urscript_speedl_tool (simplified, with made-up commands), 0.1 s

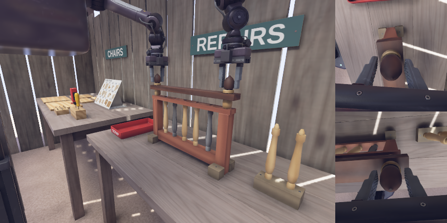R 219 53 597, 0 100 0, 66 0 -75, 46. L -56 53 916, 0 100 0, 87 0 49, 46. Base. Camera 406, 0 25 97, 100 0 0

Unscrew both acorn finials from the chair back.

right: speedl(in_tool([0.004, 0.005, 0.006, -0.03, 0.02, 2.04]), a=5)
right: rq_move(149)
left: speedl(in_tool([-0.006, 0.003, -0.002, -0.01, 0.03, 2.08]), a=5)
left: rq_move(148)
set_base([0.000, 0.000, 0.00])
